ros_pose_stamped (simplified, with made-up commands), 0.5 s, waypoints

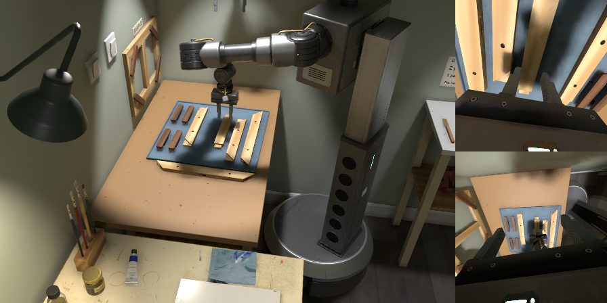R 570 31 452, 0 0 -100, -79 -61 0, 110. L 425 240 70, 0 0 -100, 89 46 0, 39. Base. Camera -616 1512 1163, 49 -61 -62, -78 -63 1
right_pose: {position: {x: 0.5704, y: 0.0312, z: 0.4517}, orientation: {x: -0.898, y: 0.440, z: -0.001, w: 0.000}}
right_gripper: {position: 0.1100}
left_pose: {position: {x: 0.4251, y: 0.2404, z: 0.0702}, orientation: {x: 0.520, y: 0.854, z: -0.002, w: 0.000}}
left_gripper: {position: 0.0391}
base: {forward: 0.0000, left: 0.0000, turn_left: 0.000}

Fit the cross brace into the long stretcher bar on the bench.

right_pose: {position: {x: 0.5705, y: 0.0311, z: 0.4516}, orientation: {x: -0.898, y: 0.440, z: -0.001, w: 0.000}}
left_pose: {position: {x: 0.4420, y: 0.2026, z: 0.0592}, orientation: {x: 0.520, y: 0.854, z: -0.002, w: 0.001}}
left_gripper: {position: 0.0505}
